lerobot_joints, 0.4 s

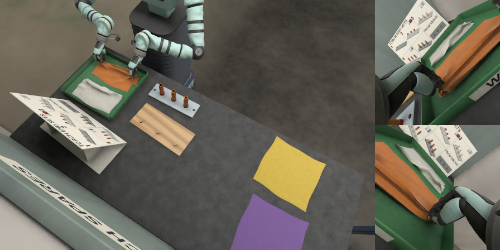R joints 42 37 -52 117 43 -106 104, 478 -108 35, 16 -1 -99, 99 -4 16, 0, tips 13 23 105, 17 35 103, 3 35 104. L joints 33 33 -44 120 38 -105 91, 464 106 35, 16 -1 -99, -99 3 -16, 0, tips 9 -39 102, 18 -44 105, 3 -51 104. Torso joints 278. Base. Camera 1015 725 1028, -38 -19 -91, -48 88 2
{"right_j1.pos": 42.1, "right_j2.pos": 37.5, "right_j3.pos": -52.3, "right_j4.pos": 117.1, "right_j5.pos": 42.5, "right_j6.pos": -105.8, "right_j7.pos": 103.8, "right_grip.pos": 0, "right_thumb_x.pos": 13.5, "right_thumb_y.pos": 23.5, "right_thumb_z.pos": 104.8, "right_index_x.pos": 17.3, "right_index_y.pos": 35.1, "right_index_z.pos": 102.8, "right_middle_x.pos": 3.4, "right_middle_y.pos": 35.4, "right_middle_z.pos": 103.9, "left_j1.pos": 33.5, "left_j2.pos": 32.8, "left_j3.pos": -44.0, "left_j4.pos": 120.1, "left_j5.pos": 38.5, "left_j6.pos": -104.8, "left_j7.pos": 91.4, "left_grip.pos": 0, "left_thumb_x.pos": 9.1, "left_thumb_y.pos": -38.8, "left_thumb_z.pos": 102.1, "left_index_x.pos": 17.8, "left_index_y.pos": -43.8, "left_index_z.pos": 105.4, "left_middle_x.pos": 3.5, "left_middle_y.pos": -50.8, "left_middle_z.pos": 104.2, "t1.pos": 278.1, "forward.pos": 0.0, "left.pos": 0.0, "turn_left.pos": 0.0}

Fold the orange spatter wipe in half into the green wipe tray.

{"right_j1.pos": 42.8, "right_j2.pos": 36.6, "right_j3.pos": -50.0, "right_j4.pos": 116.6, "right_j5.pos": 50.9, "right_j6.pos": -110.1, "right_j7.pos": 103.6, "right_grip.pos": 0, "right_thumb_x.pos": 15.4, "right_thumb_y.pos": 52.4, "right_thumb_z.pos": 93.4, "right_index_x.pos": 15.0, "right_index_y.pos": 22.3, "right_index_z.pos": 94.9, "right_middle_x.pos": 4.6, "right_middle_y.pos": 29.8, "right_middle_z.pos": 99.8, "left_j1.pos": 33.4, "left_j2.pos": 31.2, "left_j3.pos": -41.3, "left_j4.pos": 120.5, "left_j5.pos": 47.1, "left_j6.pos": -111.5, "left_j7.pos": 92.2, "left_grip.pos": 0, "left_thumb_x.pos": 15.2, "left_thumb_y.pos": -58.6, "left_thumb_z.pos": 92.0, "left_index_x.pos": 16.2, "left_index_y.pos": -25.7, "left_index_z.pos": 96.3, "left_middle_x.pos": 3.9, "left_middle_y.pos": -43.7, "left_middle_z.pos": 101.0, "t1.pos": 278.1, "forward.pos": 0.0, "left.pos": 0.1, "turn_left.pos": 0.0}
